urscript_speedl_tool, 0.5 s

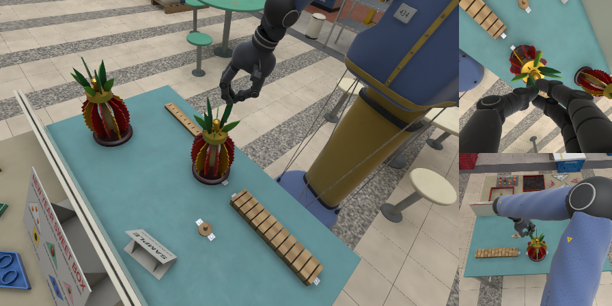R 64 395 562, -25 96 14, -96 -26 6, 0, tips 0 -8 176, 15 8 178, -15 4 177. Base. Camera 813, 10 76 65, 99 -13 0

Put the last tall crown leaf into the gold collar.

speedl(in_tool([-0.002, -0.013, 0.108, 0.00, 0.00, 0.00]), a=5)
rq_move(254)
set_thumb([0.000, 0.000, 0.000])
set_index([0.000, 0.000, 0.000])
set_middle([0.000, 0.000, 0.000])
set_base([0.000, 0.000, 0.000])
